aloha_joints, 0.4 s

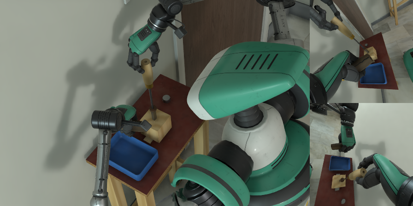R joints 149 46 -104 107 124 -62 -1, 471 -45 342, -1 0 -100, 48 88 -1, 24, tips 14 27 124, 24 64 125, 6 66 125, -10 43 56, -22 42 51. L joints 66 51 -28 128 90 -90 -3, 424 117 223, 0 0 -100, -39 92 0, 0, tips 15 -41 123, 21 -52 124, 5 -47 123, -13 -47 122, -28 -54 108. Torso joints 141. Base. Camera -262 740 1493, 42 -46 -78, -80 -59 -9
[1.157, 0.897, -0.493, 2.241, 1.571, -1.569, -0.052, 0.00, 0.015, -0.041, 0.123, 0.021, -0.052, 0.124, 0.005, -0.047, 0.123, -0.013, -0.047, 0.122, -0.028, -0.054, 0.108, 2.595, 0.801, -1.814, 1.874, 2.170, -1.078, -0.019, 0.25, 0.014, 0.027, 0.124, 0.024, 0.064, 0.125, 0.006, 0.066, 0.125, -0.010, 0.043, 0.056, -0.022, 0.042, 0.051, 0.141, 0.000, 0.000, 0.000]

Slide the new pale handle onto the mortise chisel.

[1.157, 0.897, -0.493, 2.242, 1.571, -1.569, -0.052, 0.00, 0.015, -0.052, 0.118, 0.021, -0.045, 0.121, 0.004, -0.046, 0.122, -0.013, -0.047, 0.122, -0.027, -0.054, 0.109, 2.564, 0.829, -1.877, 1.960, 2.105, -0.983, 0.000, 0.09, 0.015, 0.046, 0.119, 0.023, 0.056, 0.122, 0.006, 0.055, 0.121, -0.010, 0.043, 0.055, -0.021, 0.041, 0.052, 0.141, 0.000, 0.000, 0.000]
